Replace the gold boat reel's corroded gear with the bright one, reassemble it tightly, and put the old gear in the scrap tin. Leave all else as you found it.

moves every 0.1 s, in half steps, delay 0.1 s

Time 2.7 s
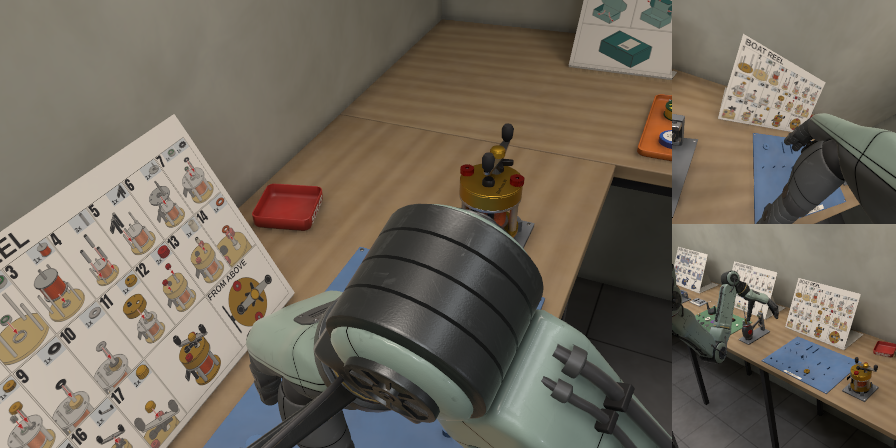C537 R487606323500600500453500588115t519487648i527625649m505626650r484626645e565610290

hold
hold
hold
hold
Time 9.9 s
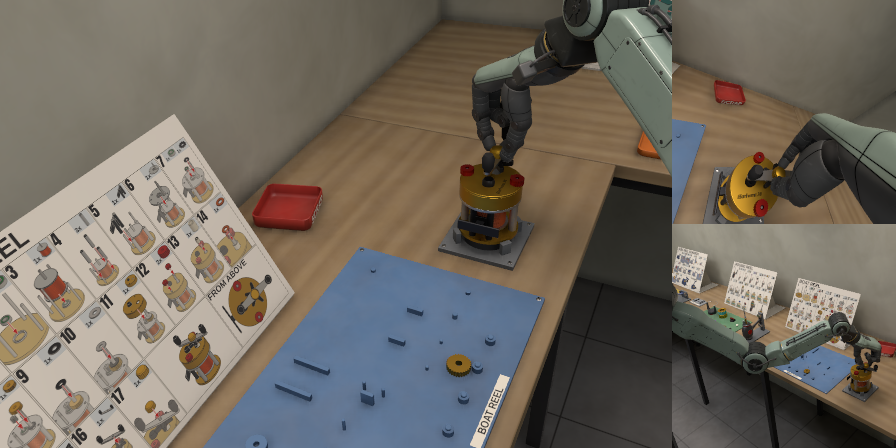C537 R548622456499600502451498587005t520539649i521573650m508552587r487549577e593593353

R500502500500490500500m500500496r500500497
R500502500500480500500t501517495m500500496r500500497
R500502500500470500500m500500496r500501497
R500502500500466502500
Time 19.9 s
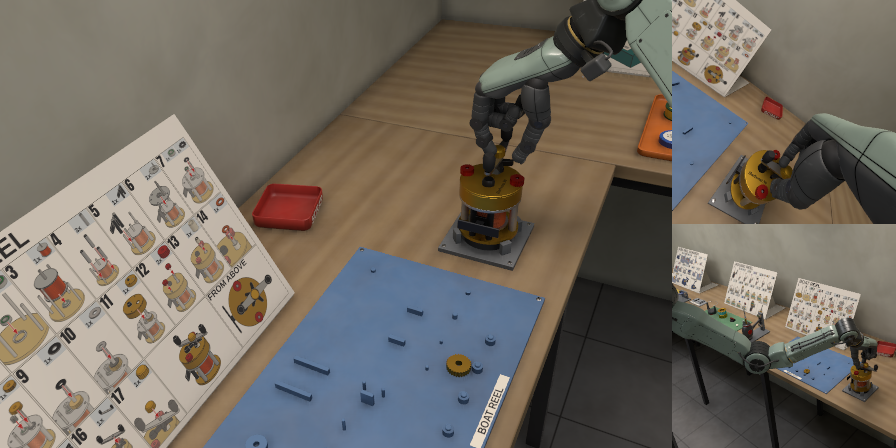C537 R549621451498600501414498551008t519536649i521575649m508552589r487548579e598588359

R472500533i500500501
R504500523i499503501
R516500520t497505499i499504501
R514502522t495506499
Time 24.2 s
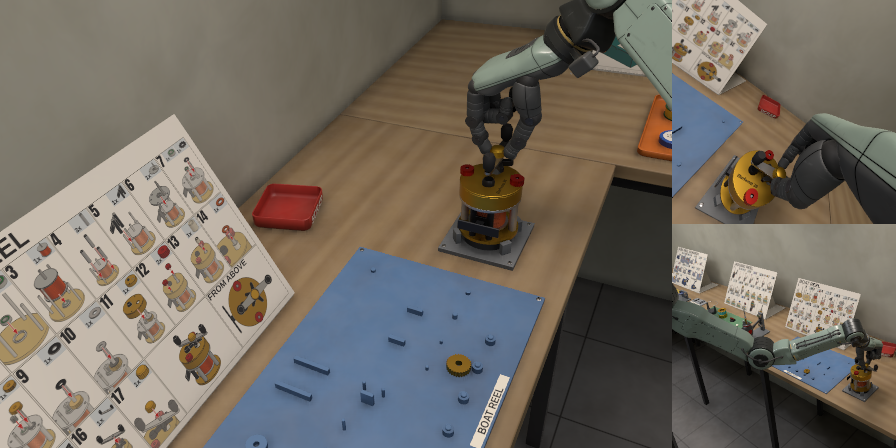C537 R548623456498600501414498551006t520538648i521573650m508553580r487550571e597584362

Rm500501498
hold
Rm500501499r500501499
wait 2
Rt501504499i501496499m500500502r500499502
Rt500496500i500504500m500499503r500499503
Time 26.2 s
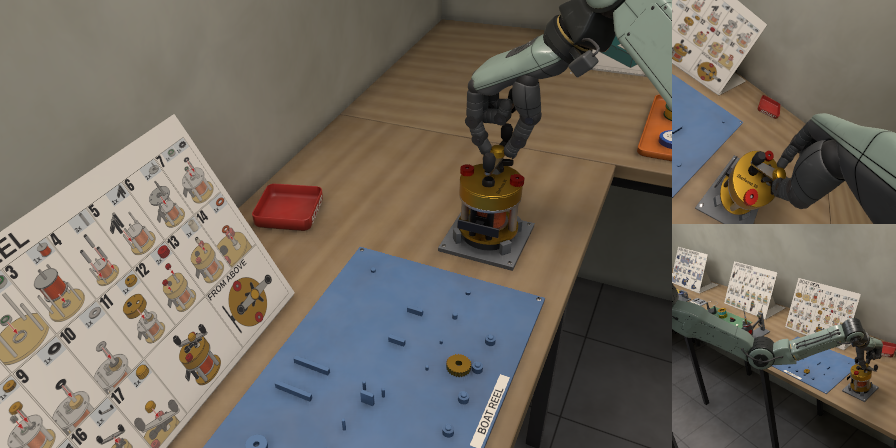C537 R548622456498600501414498551006t517538648i523572650m509553583r487550574e597584362

Rt497514498i504488497m500501501
Rt498515498i503487497
Rt500515498i502487497
hold
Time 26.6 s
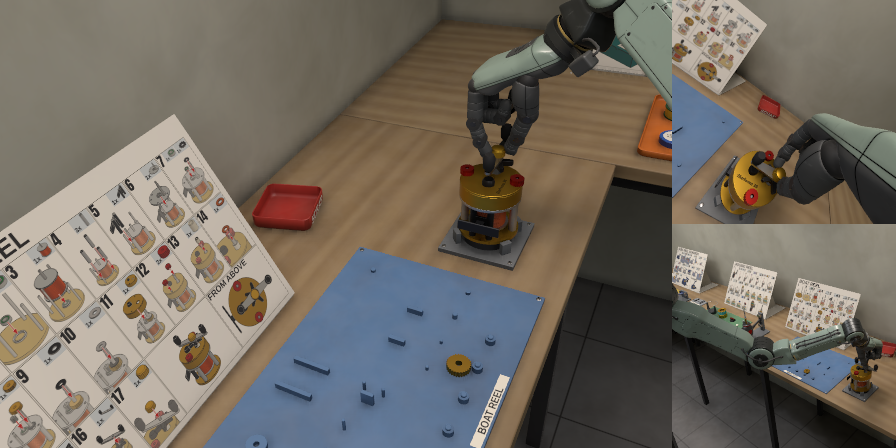C537 R548622456498600501414498551001t509541649i530569650m509554584r487550575e597584362

Rt497502500i503498500
Rt496499499i505501499
Ri504502499
Rt501495500i500505500
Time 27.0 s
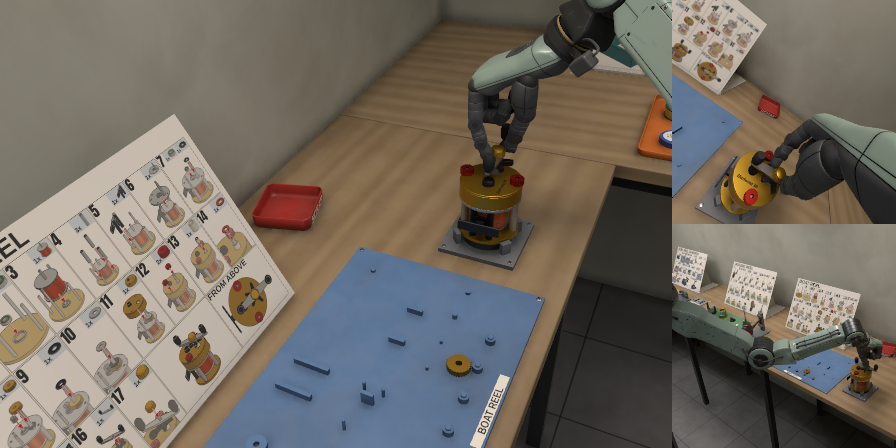C537 R548623456498600501414498551000t504543648i536567650m509554584r487550575e597584363

Rt507492500i493508500
Rt513491500i488508500
Rt513494500i487506500
Rt509500500i492499500
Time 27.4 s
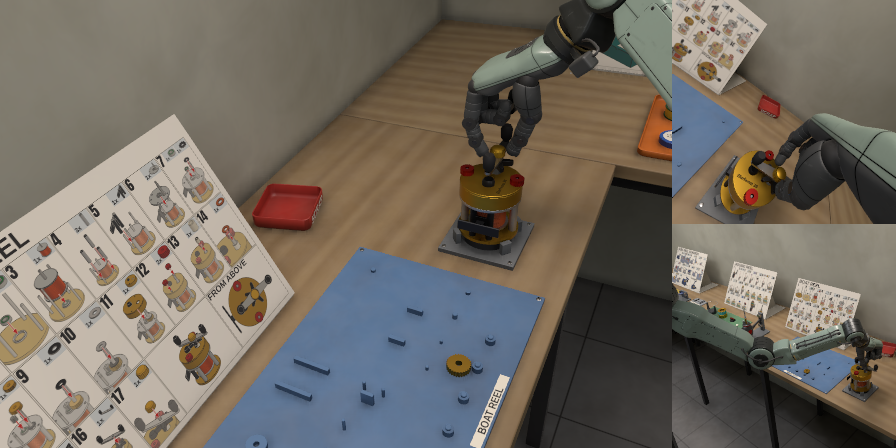C537 R548623456498600501414498551011t513535648i527576650m509554584r487550575e597584362

Rt504507499i497492499
Rt502513498i500487498
Rt499512497i501488497
Ri502489497
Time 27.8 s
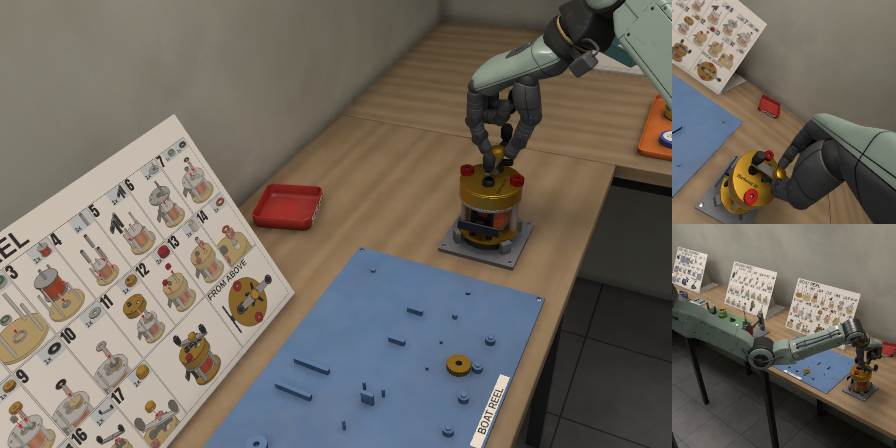C537 R548623456498600501414498551007t519537648i521573650m509554584r487550575e597584362

Rt498511497i503489496
Rt498512498i504489497
Rt498513498i505488497
Rt498514498i505488497
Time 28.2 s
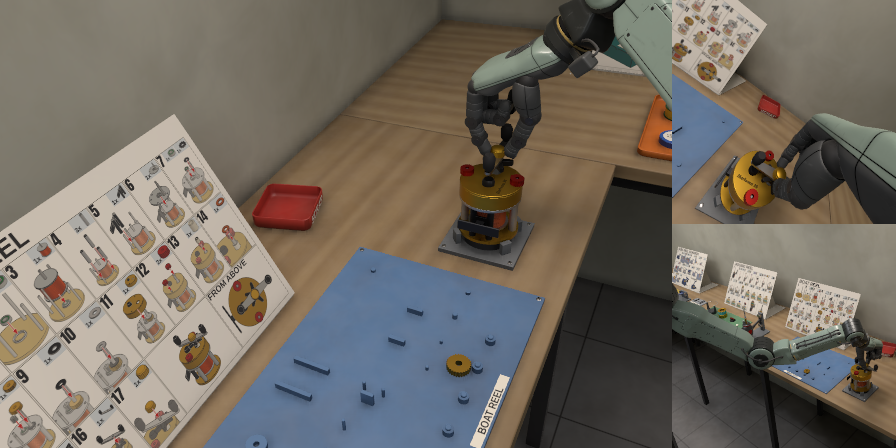C537 R548623456498600501414498551006t515538648i524572650m509554584r487550575e597584362

Rt498514498i504487497
Rt499514498i502487497
Rt501514498i500487497
Rt497503499i502498499
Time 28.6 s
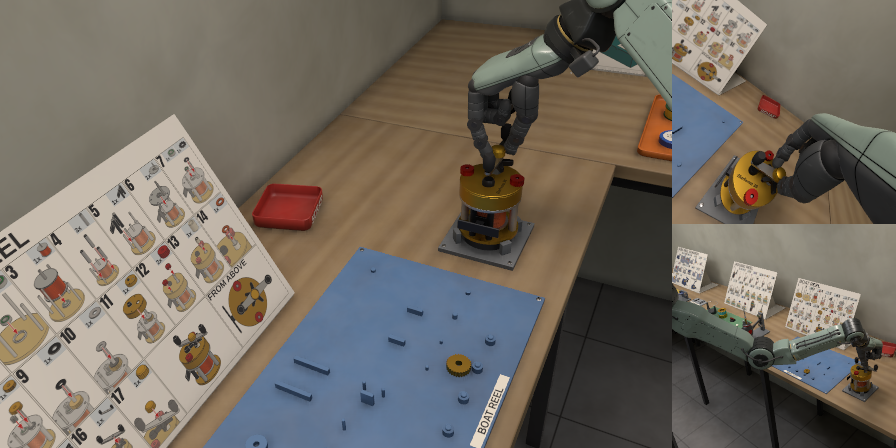C537 R548622456498600501414498551000t508542649i532568651m509554584r487550575e597584362

Rt497501499i504501499
Rt496499500i505502500
Rt498497500i502503500
Rt504493500i496506500
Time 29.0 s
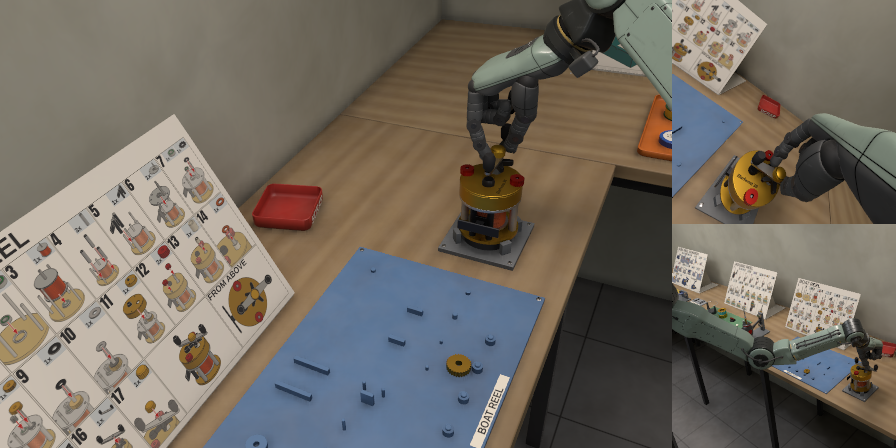C537 R548623456498600501414498551000t503542648i537568650m509554584r487550575e597584362

Rt511492500i489508500
Rt515493500i487507500
Rt511497500i490502500
Rt506504499i495495499
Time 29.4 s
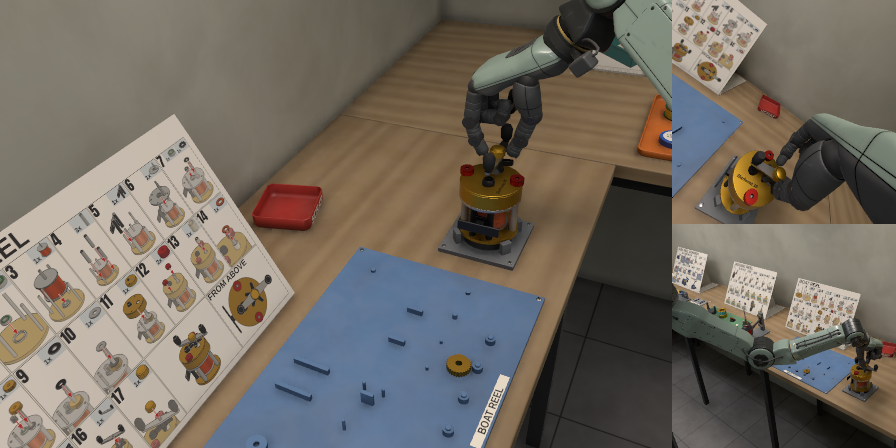C537 R548623456498600501414498551012t516534648i524577650m509554584r487550575e597584363

Rt503511498i499489498
Rt502513497i501488497
Rt499511498i502489497
Rt498511498i503489497
Rt497512498i503488497
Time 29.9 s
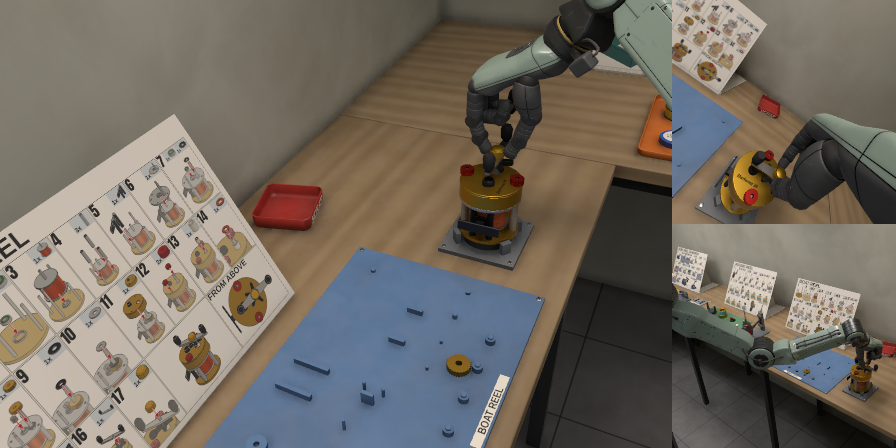C537 R548623456498600501414498551007t519537648i521573650m509554584r487550575e597584362

Rt497513497i504488497
Rt497513497i504488497
Rt498514497i504487496
Rt499515498i503487497
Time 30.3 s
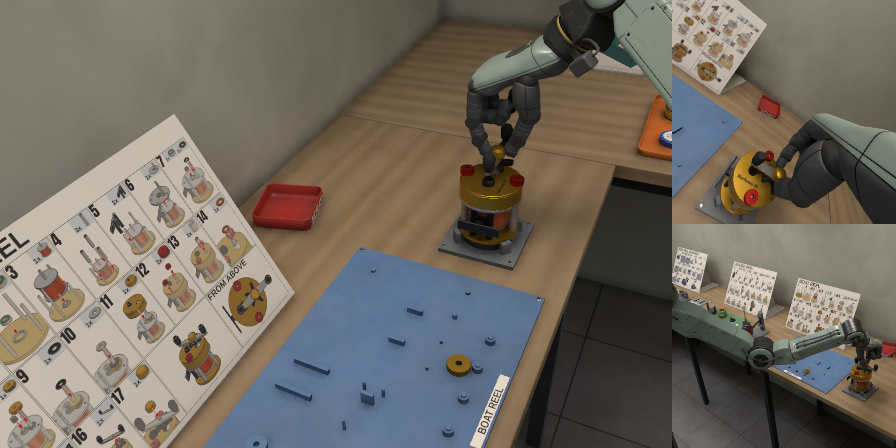C537 R548623456498600501414498551004t513539648i526571650m509554584r487550575e597584362

hold
Rt502514498i500488497
Rt497502500i503499500
Rt495499500i505502500
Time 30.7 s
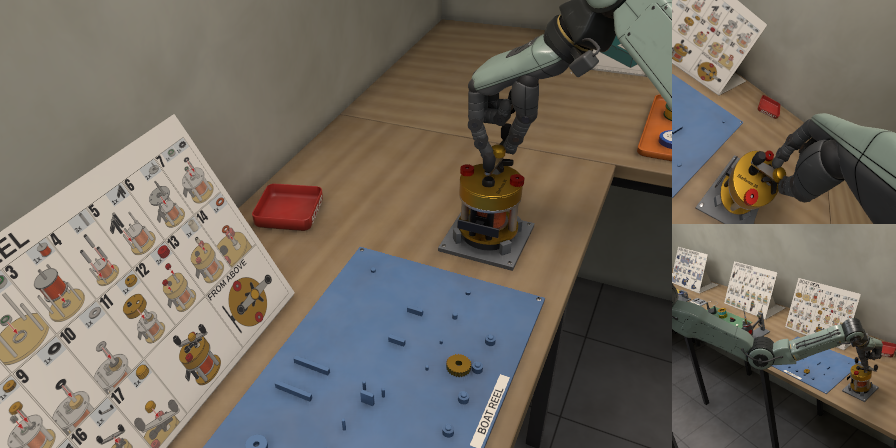C537 R548622456498600501414498551000t507543648i532567651m509554584r487550575e597584362

Rt497498500
Rt502495500i499506500
Rt509492500i492508500
Rt514492500i487508500
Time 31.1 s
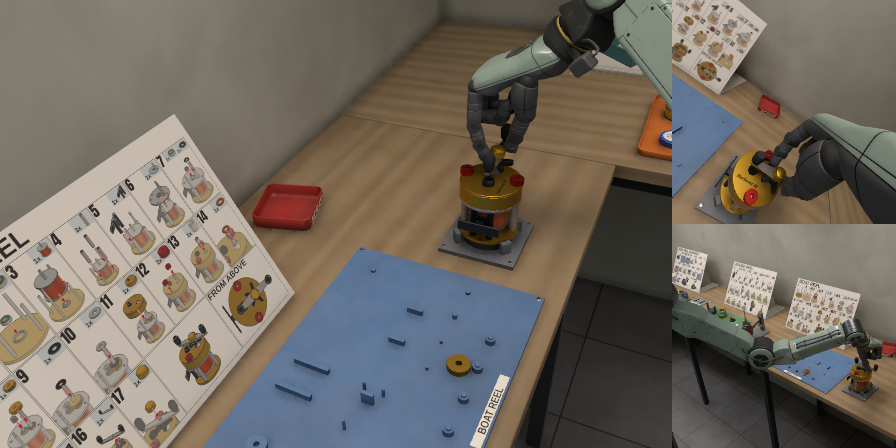C537 R548623456498600501414498551001t504541648i536570650m509554584r487550575e597584362

Rt512495499i488504499
Rt508501499i493498499
Rt504508498i498491498
Rt502512498i500487498
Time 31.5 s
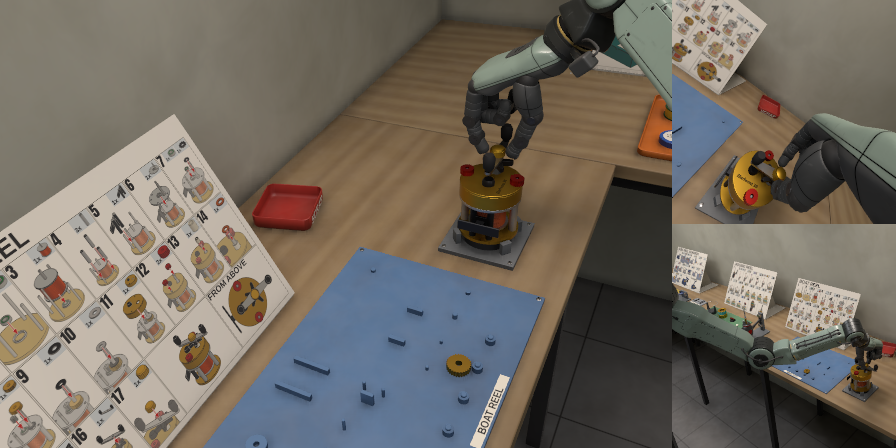C537 R548623456498600501414498551011t518535648i522576650m509554584r487550575e597584363

Rt499512498i501488498
Ri502489497
Rt498512498i504489497
Rt498512497i505488496
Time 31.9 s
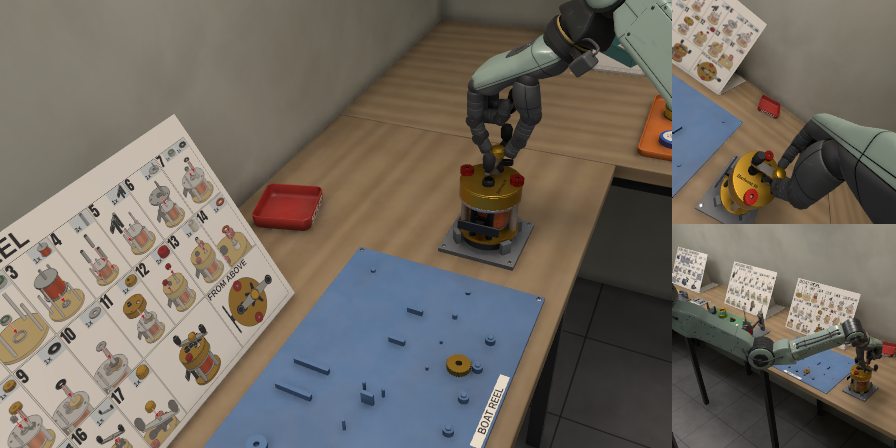C537 R548622456498600501414498551007t518537648i521573650m509554584r487550575e597584362

Rt498513497i505488496
Rt498514497i504488496
Rt499514498i503487497
Rt500515498
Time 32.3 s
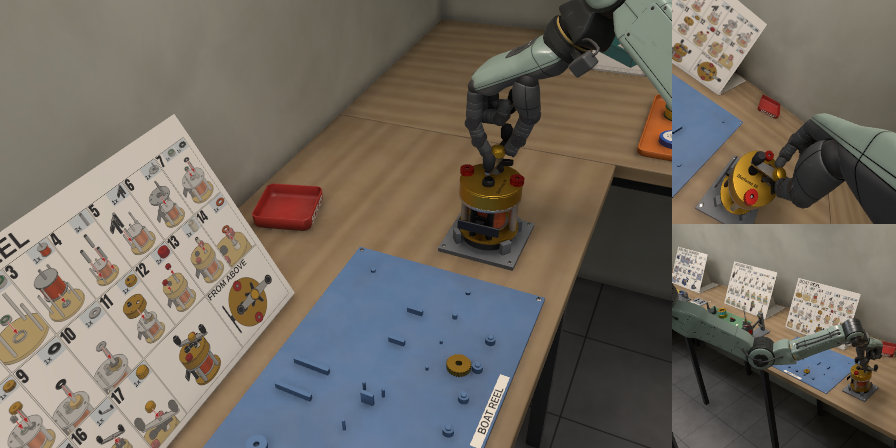C537 R548623456498600501414498551004t512539648i528570650m509554584r487550575e597584362

Ri500488497
Rt497503500i503498500
Rt496500500i504501500
Rt495499500i504502500
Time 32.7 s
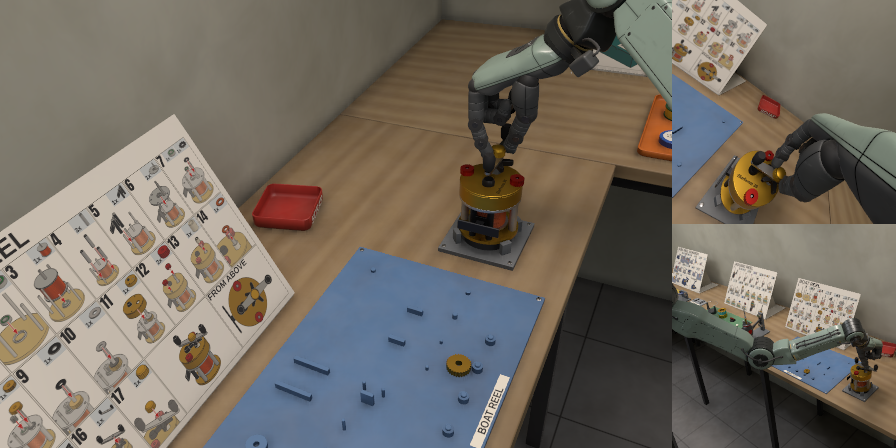C537 R548622456498600501414498552000t506543648i533567650m509554584r487550575e597584362

Rt500496500i501504500
Rt506493500i495507500
Rt513491500i489508500
Rt514493500i487506500
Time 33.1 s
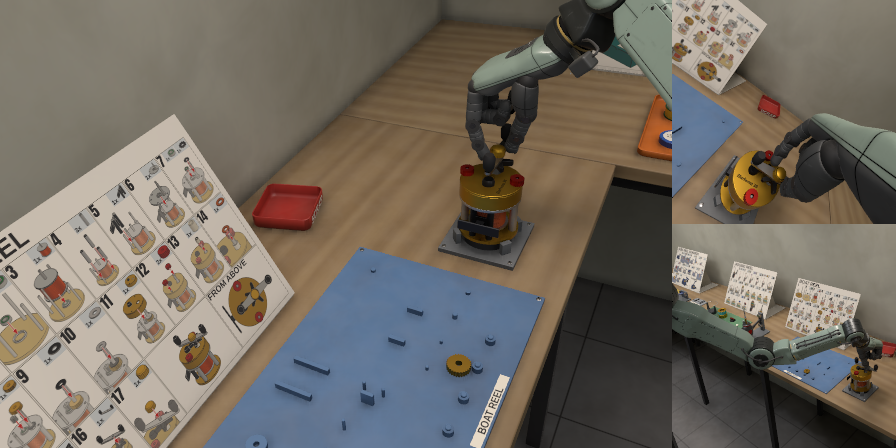C537 R548623456498600501414498551004t505540648i535571650m509554584r487550575e597584362

Rt510498499i491501499
Rt505506499i496494499
Rt502512498i499489498
Rt502513498i501488498
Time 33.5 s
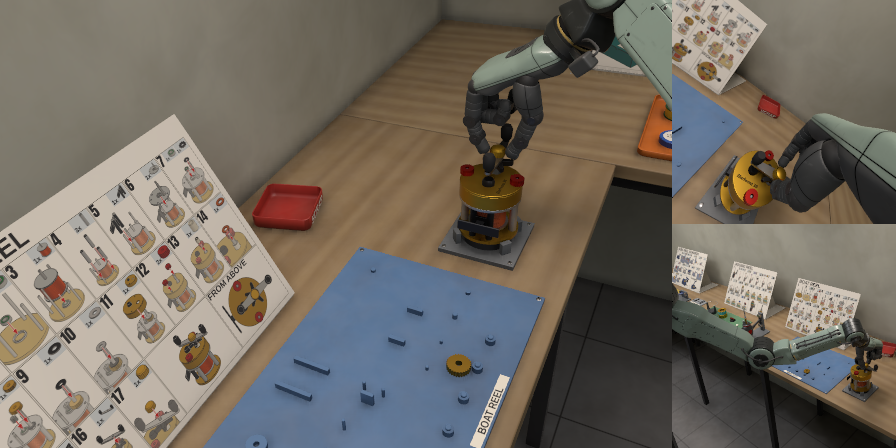C537 R548623456498600501414498551010t519535648i522575650m509554584r487550575e597584362

Rt499511498i502489497
Rt498511498i503489497
Rt497512497i504488496
Rt496513497i504488496
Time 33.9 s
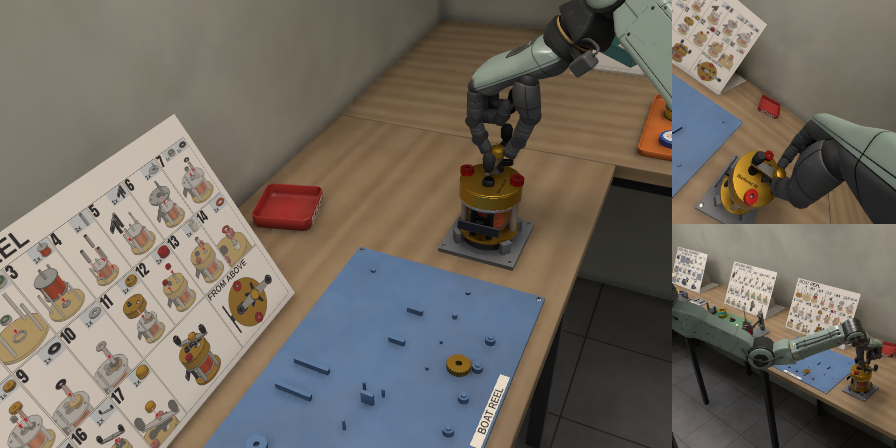C537 R548622456498600501414498551007t518537649i522573650m509554584r487550575e597584362

Rt497514497i504488496
Rt498514498i503488497
Rt500515498i503487497
Rt501514498
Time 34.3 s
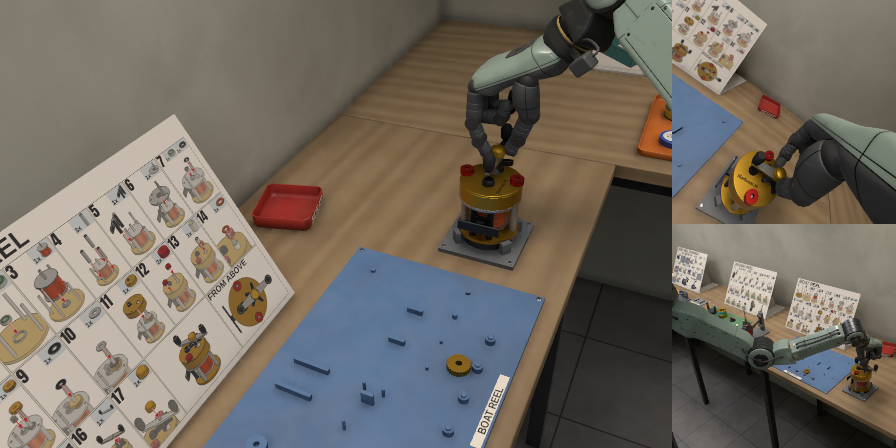C537 R548623456498600501414498551003t511540648i529570650m509554584r487550575e597584362

Ri500488497
Rt496501500i503500500
Rt495499500i505502500
Rt497497500i503504500
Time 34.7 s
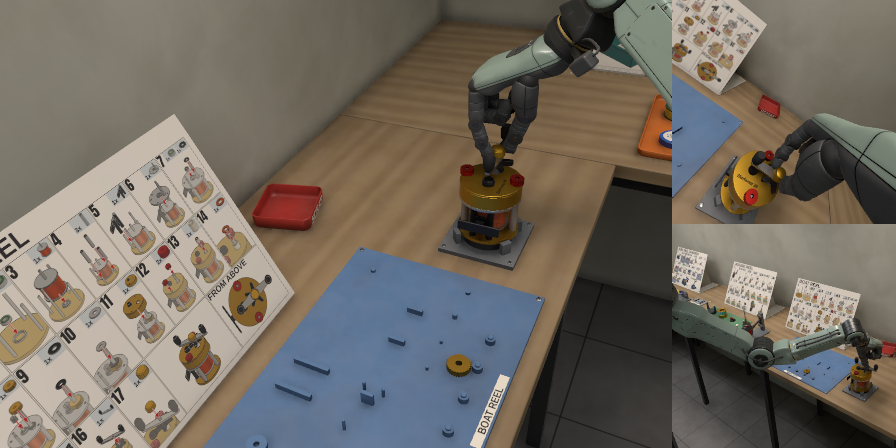C537 R548622456498600501414498552000t506543649i534566650m509554584r487550575e597584362

Rt503494500i498506500
Rt510492500i490508500
Rt514492500i486507500
Rt512496500i489503500
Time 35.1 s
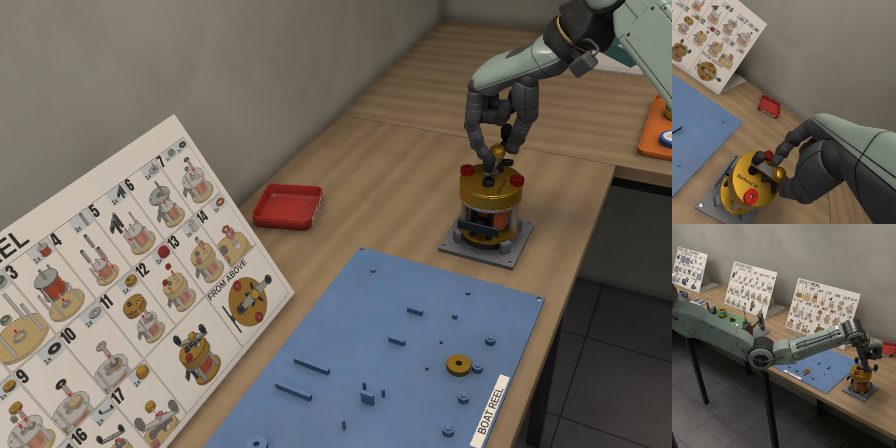C537 R548623456498600501414498551006t507538649i532573650m509554584r487550575e597584363

Rt507503499i494497499
Rt503510498i499490498
Rt502513497i501487497
Rt499512497i502488497
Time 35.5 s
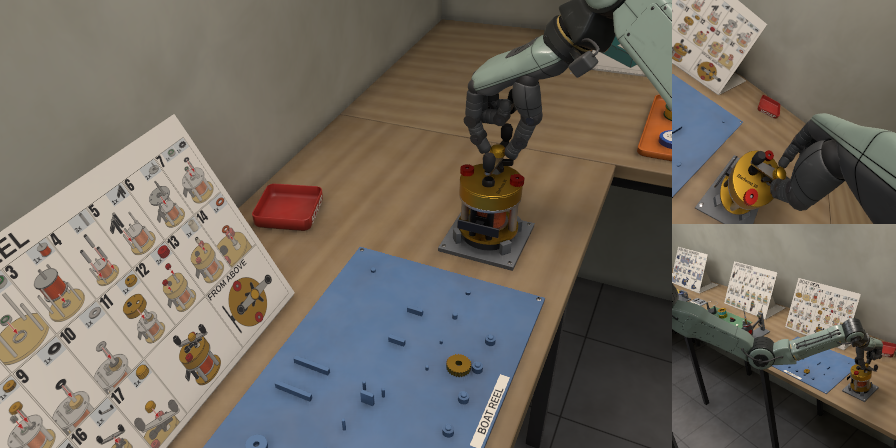C537 R548623456498600501414498551009t519536648i521575650m509554584r487550575e597584362

hold
Rt498512497i504489497
Rt497512498i504489497
Rt498513498i505488497
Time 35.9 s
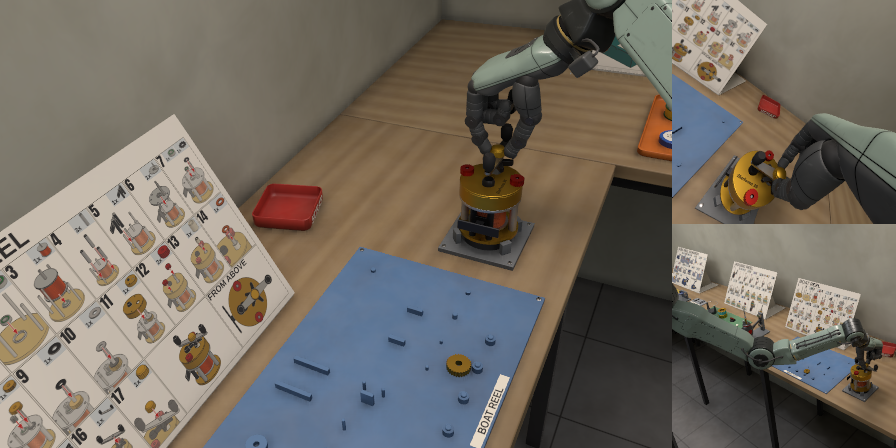C537 R548623456498600501414498551006t517537648i523572650m509554584r487550575e597584362

Rt498514498i504488497
Rt499515498i503487497
Ri501487497
Rt502514498i500488497
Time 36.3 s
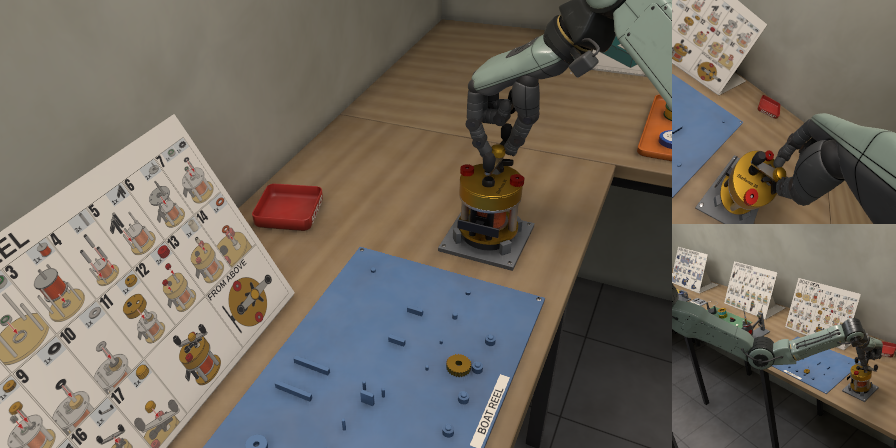C537 R548622456498600501414498551002t510541649i530569650m509554584r487550575e597584362

Rt497502500i503499500
Rt496500500i505501500
Rt496498500i504503500
Rt501496499i500505499
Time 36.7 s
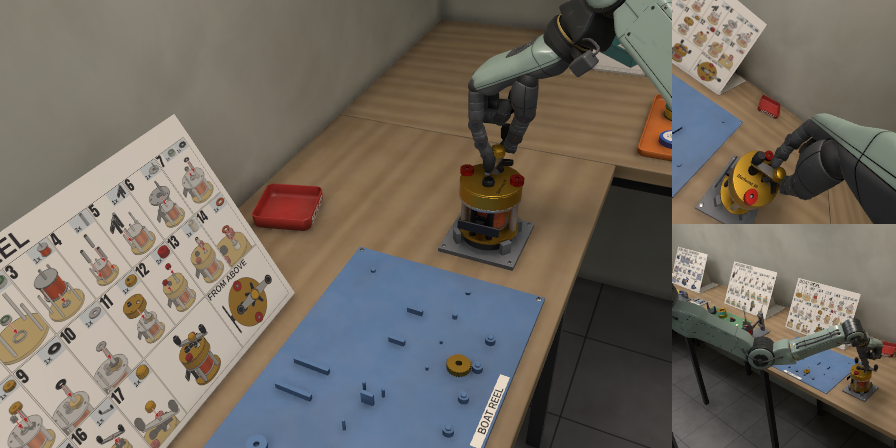C537 R548622456498600501414498551000t505543649i535567651m509554584r487550575e597584362

Rt507493500i493508500
Rt513492500i488508500
Rt513493500i487506500
Rt509499499i492499499
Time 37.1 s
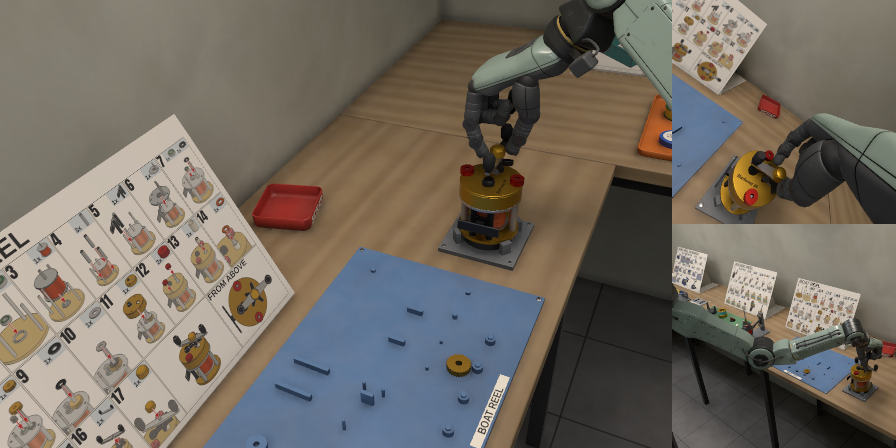C537 R548623456498600501414498551009t511537649i530575650m509554584r487550575e597584362

Rt505507498i497492498
Rt502513498i500487498
Rt499512498i501488498
hold
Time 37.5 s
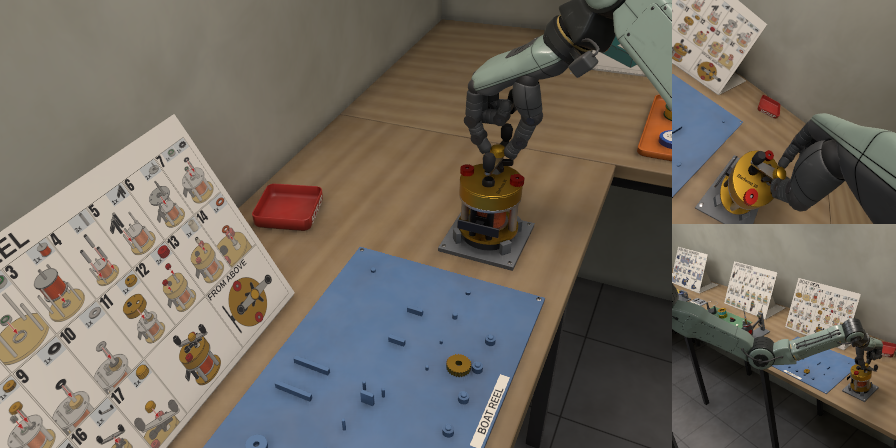C537 R548623456498600501414498551008t520537648i521573650m509554584r487550575e597584362

Rt498511497i503489497
Rt498512497i504489496
Rt498513497i505488496
Rt498513498
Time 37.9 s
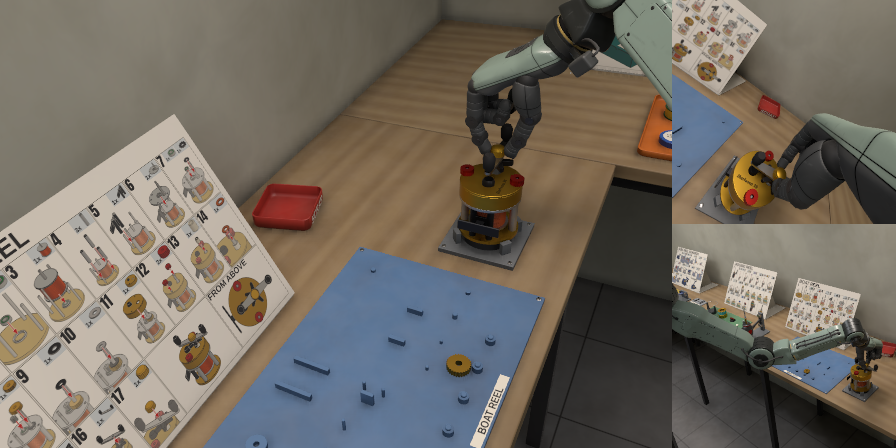C537 R548622456498600501414498551006t516537648i523572650m509554584r487550575e597584362

Rt498514498i503488497
Ri502488497
Rt501513498
Rt498502500i503499500
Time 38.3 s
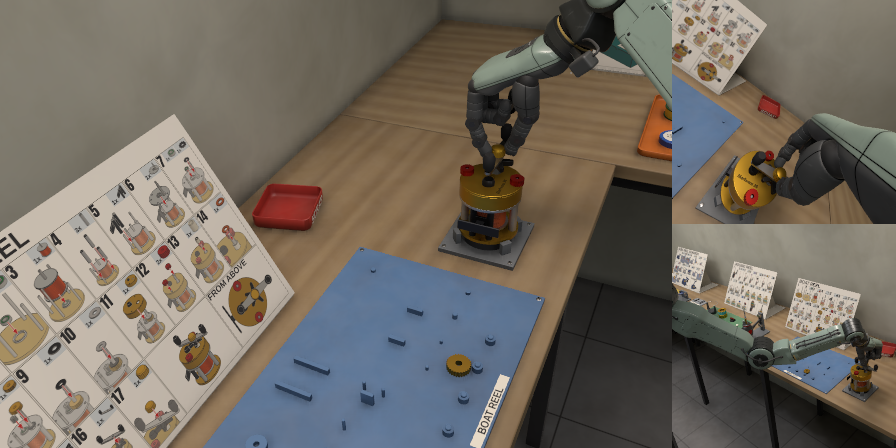C537 R548622456498600501414498551002t510541649i529570650m509554584r487550575e597584362

Rt497500500i504501500
Rt496498500i504503500
Rt498497500i501504500
Rt504495500i496505500
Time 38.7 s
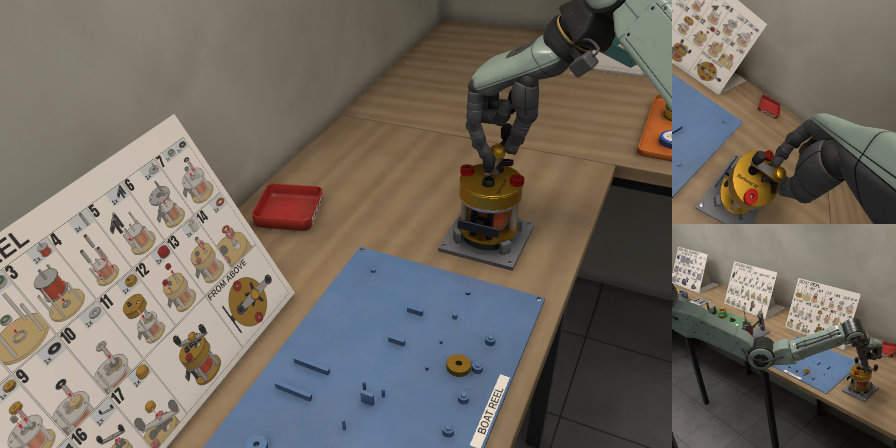C537 R548623456499600501414498551002t506540649i534570650m509554584r487550575e597584362

Rt510494500i491506500
Rt512495500i489504500
Rt509498499i492501499
Rt505505499i496495499
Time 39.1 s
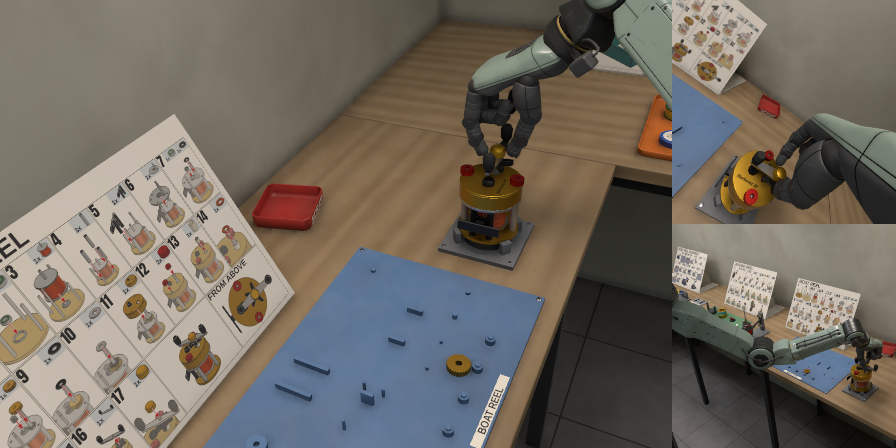C537 R548623456498600501414498551012t515534649i526577650m509554584r487550575e597584363

Rt503511498i500489498
Rt502513498i501487498
Rt499511498
hold
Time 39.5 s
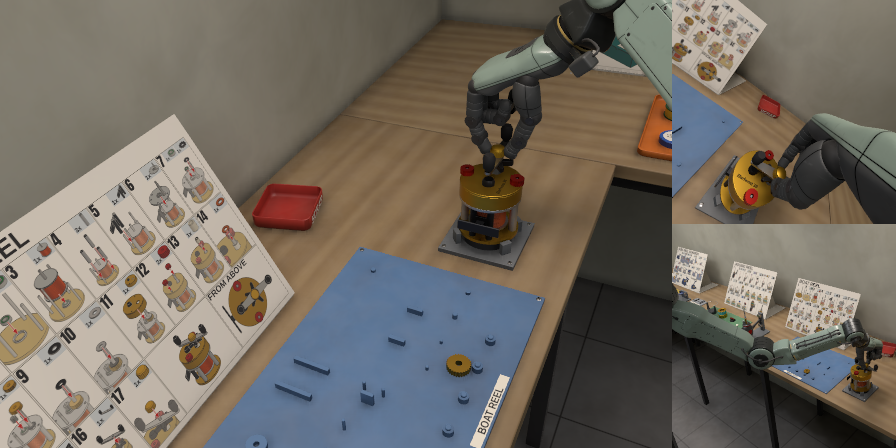C537 R548623456498600501414498551007t519537648i522573650m509554584r487550575e597584362

Ri502489497
hold
Rt499511497
Ri502489497
hold
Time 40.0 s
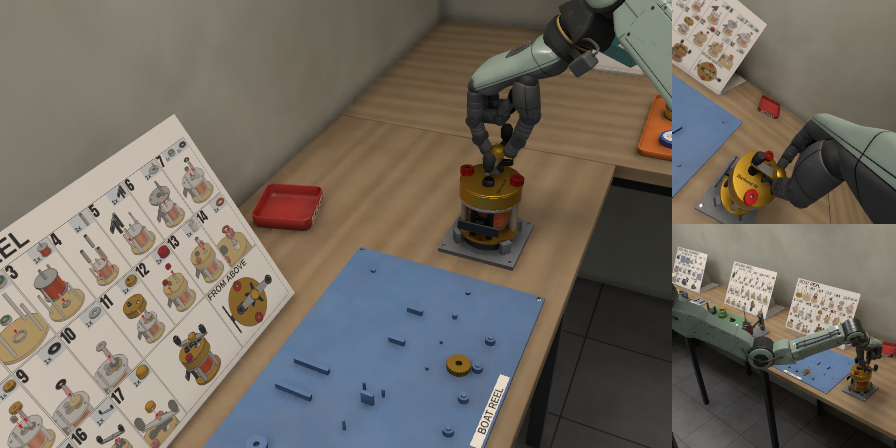C537 R548622456498600501414498551006t518537649i522572650m509554584r487550575e597584362

Ri502489496
Ri502489496
Rt499499500i501502500
Rt499496500i502505500
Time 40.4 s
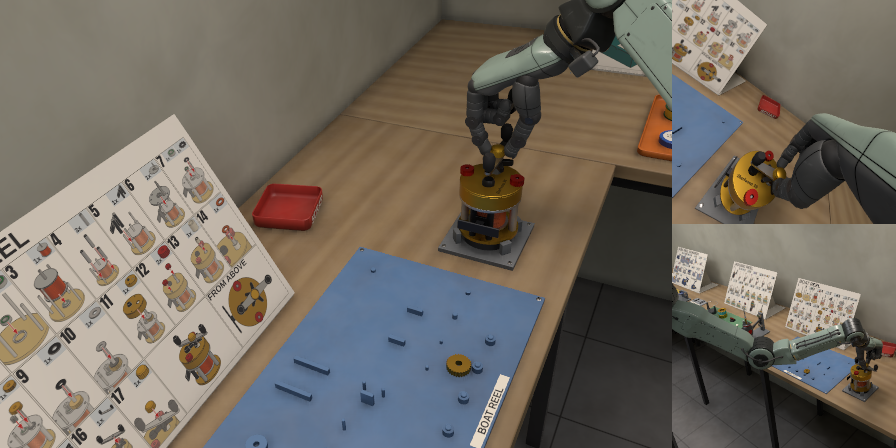C537 R548622456498600501414498551006t516538648i524572650m509554584r487550575e597584362

hold
Rt500497500i500503500
Rt502498500i498502500
Rt503499500i496501500
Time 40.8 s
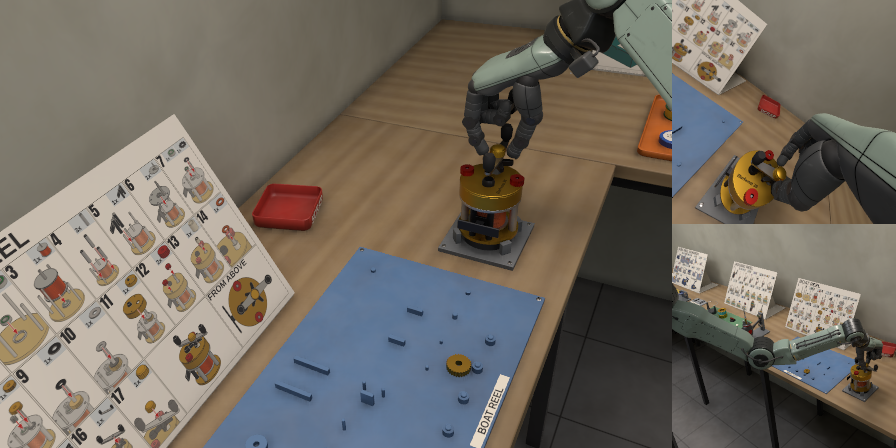C537 R548623456498600501414498551012t515534648i525577650m509554584r487550575e597584362

Rt504501500i497500500
Rt503504499i499496499
Rt502509498i500491498
Rt501513498i501487498
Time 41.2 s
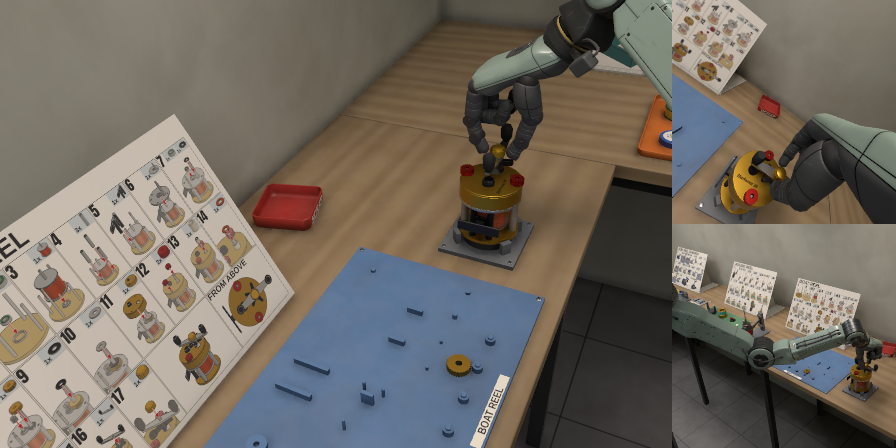C537 R548623456498600501414498551012t519534648i522576650m509554584r487550575e597584362

Rt499512498i501488498
hold
Rt499511497
hold
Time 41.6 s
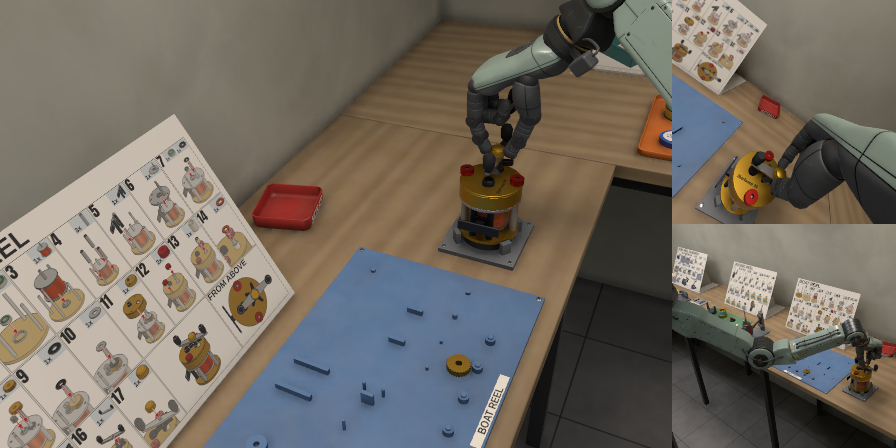C537 R548622456498600501414498551007t518537648i522572650m509554584r487550575e597584362

Ri502489497
hold
Rt499511497
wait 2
Rt502510498i502491497
Rt501504499i501497498
Rt500498499i501503499
Rt499496500i501505500
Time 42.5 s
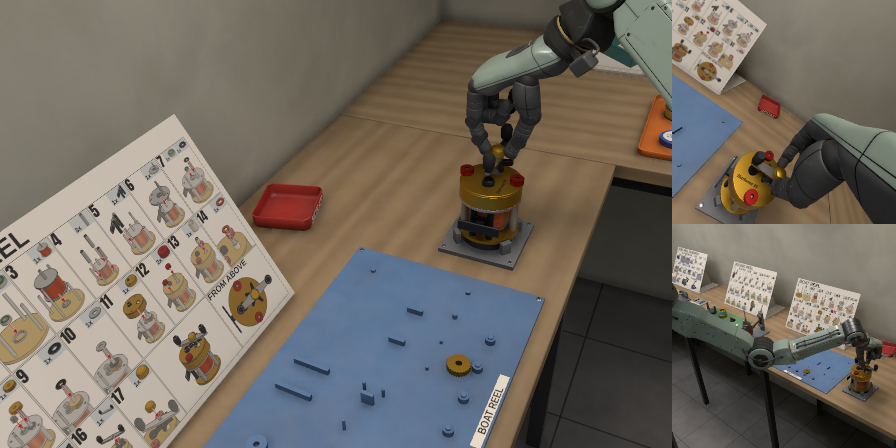C537 R548623456498600501414498552008t519537649i523573650m509554584r487550575e597584362

Ri500504500
Rt500498500i499502500
Rt501499500i498501500
hold
Rm500500501
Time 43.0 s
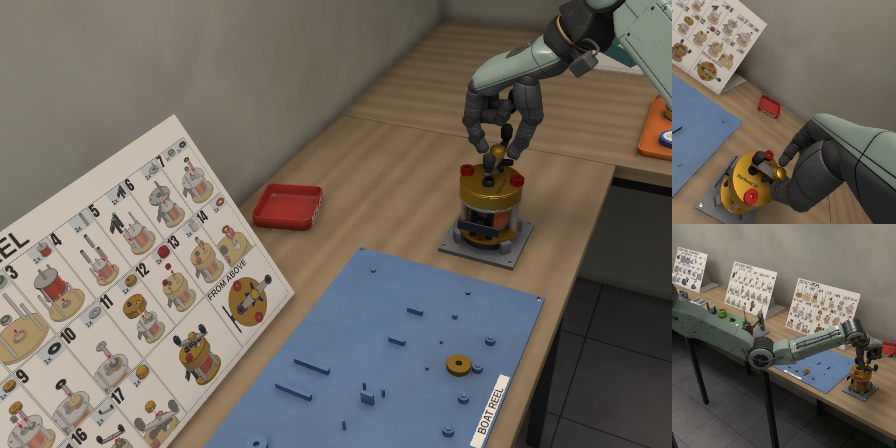C537 R548623456498600501414498551014t519533648i522578650m509554584r487550575e597584362

Rt501500500i499501500m499499504r500499503
Rm499499505r500499505
Rt500501500i499500500r500499504
Rt500504500i500496500
R502498498m500500501
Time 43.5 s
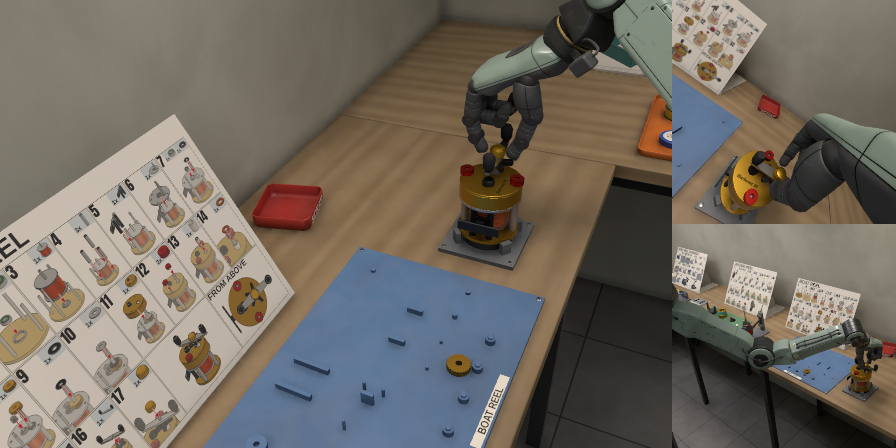C537 R548623456498600501414498551013t519534648i521579650m508553589r487548580e597584363

Rt500504500i500496500
Rt500504500i500496500
R500498500500486500500t500501500i500501500
R500498500500472500500t501502499i501496499m500500499r500500499
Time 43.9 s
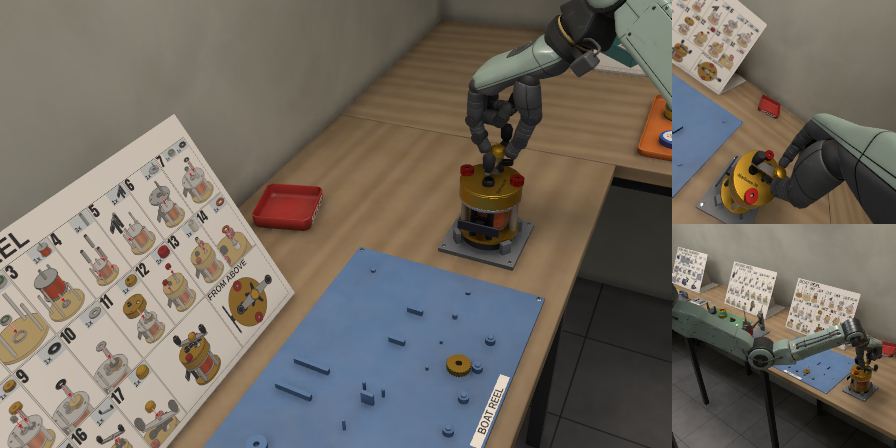C537 R548622456499600501413498550008t519537649i521575650m508553590r487548580e597584362

R500500500500466500500t501506498i501492498m500499496r500500497
R500500500500466500500r500500496
R500498500500478502500t500507498m500500496
R500498498m500500496r500500497
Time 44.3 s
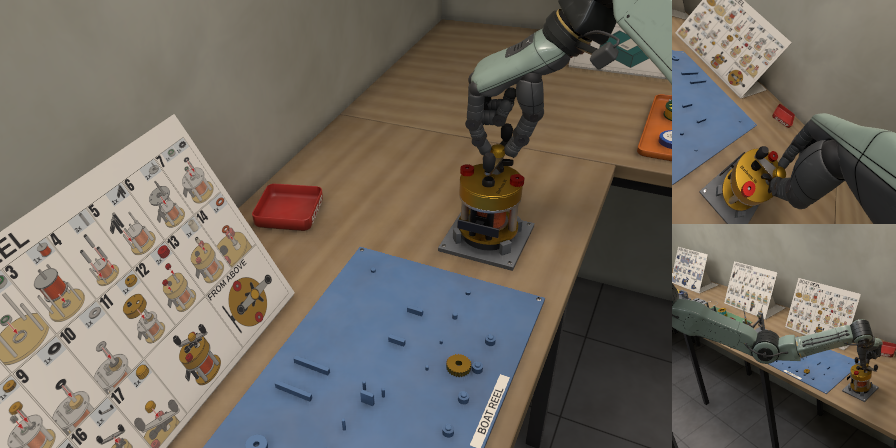C537 R548622456498600501404498528006t520538648i521573650m508552586r487548576e598576368

Rm500500496r500500497
Ri501493498m500500496r500500497
Rm500500496r500501497
Rm500500496r500501497
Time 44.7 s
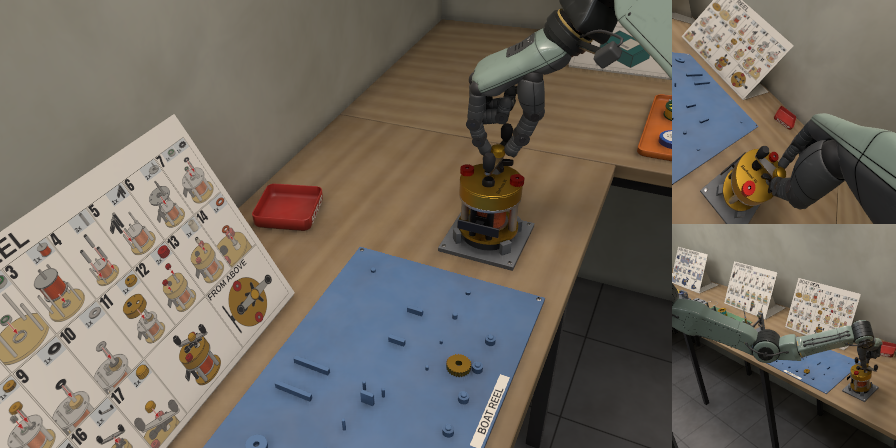C537 R548622456498600501404498526006t520538648i521574650m508553581r487548573e598575369

hold
Rm500501497r500501497
hold
hold
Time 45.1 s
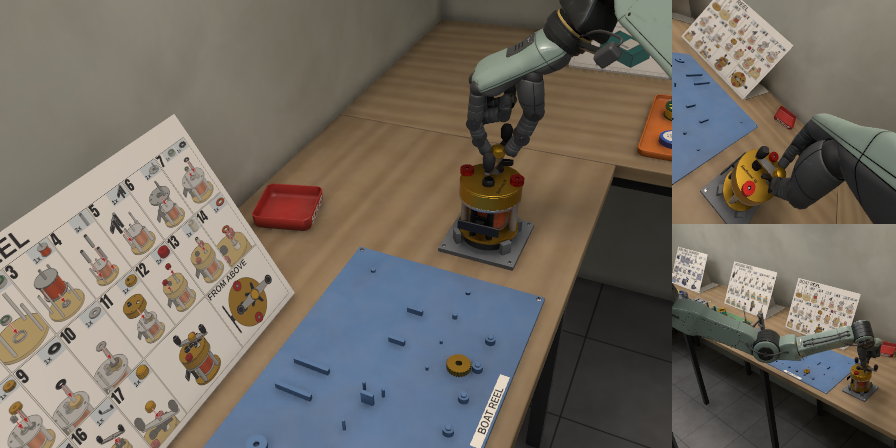C537 R548622456498600501404498527006t520538648i521574650m508553577r487550569e598575369

R500480498m500501499r500502499
R500462496
R501458490500504498500t500503500i501496499
R500466480498510498500t500501501i500499500m500500501r500499500
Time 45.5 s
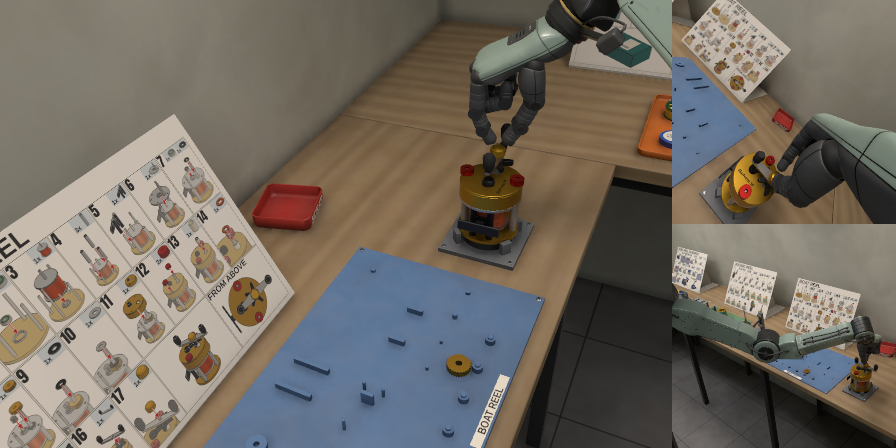C537 R548617455498600501404498527000t520544646i522568648m508554576r487552568e598575369

R497480468498516500500t499494502i499505502m500498514r500496512
R499494476t500498502i500501502
R499500490500504500500t500502501i500499501
R500500500t500505500i500495500
